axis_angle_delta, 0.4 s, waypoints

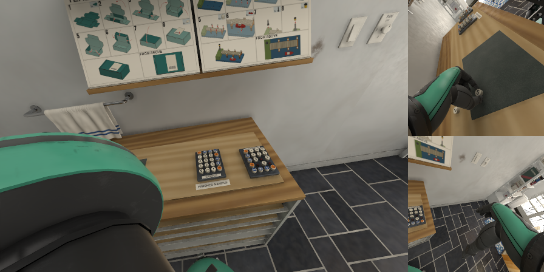R 482 -72 1281, 0 0 -100, 100 0 0, 96, tips 15 -12 123, 21 106 124, 4 106 125, -13 107 122, -28 104 102. L 55 723 784, 0 1 -100, -80 60 1, 6, tips 15 -31 125, 16 -62 126, 7 -43 73, -10 -40 65, -21 -39 59. Base. Head 43 34. Camera 130 61 1282, 51 56 -65, 67 -73 -10

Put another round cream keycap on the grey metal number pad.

right position: 0.0 0.0 0.0; rotation: -0.12 0.98 0.17 0.1
left position: 3.4 -3.7 2.7; rotation: -0.64 -0.23 0.73 0.2; gripper: 0.0; thumb: 0.0 -0.5 -0.1; index: 0.1 0.5 -0.1; middle: 0.0 0.0 -0.5; ring: 0.0 0.0 -0.5; little: 0.1 -0.1 -0.4
base: 0.0 0.0 0.0
